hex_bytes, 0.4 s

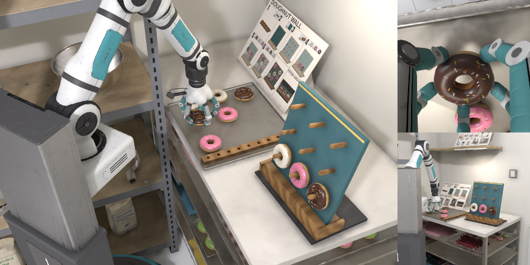R -34 1097 1336, 1 100 0, 66 -1 75, 70, tips 0 -42 147, 41 -13 147, 25 35 147, -26 35 147, -41 -13 146. Base. Camera 1146, -2 66 75, 100 3 0

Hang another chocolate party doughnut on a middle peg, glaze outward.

5227BC5B355673B796A7F800800800800800800800800800800800800800800800800800800
